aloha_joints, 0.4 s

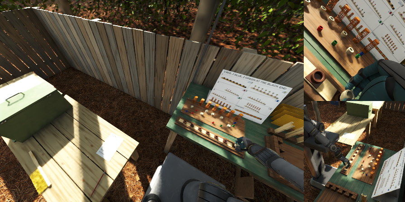R joints 85 43 56 125 65 -8 -113, 445 -165 58, 4 0 -100, 100 -1 4, 11, tips 12 28 104, 20 51 105, 5 52 105. Torso joints 578. Base. Camera 5 197 725, 54 33 -77, 52 -86 0
[1.484, 0.758, 0.982, 2.185, 1.128, -0.144, -1.979, 0.14, 0.012, 0.028, 0.104, 0.020, 0.051, 0.105, 0.005, 0.052, 0.105, 0.578, 0.000, 0.000, 0.000]

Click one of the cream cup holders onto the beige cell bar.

[1.494, 0.813, 1.000, 2.183, 1.071, -0.201, -1.964, 0.00, 0.014, 0.048, 0.096, 0.018, 0.042, 0.102, 0.005, 0.042, 0.100, 0.578, 0.000, 0.000, 0.000]
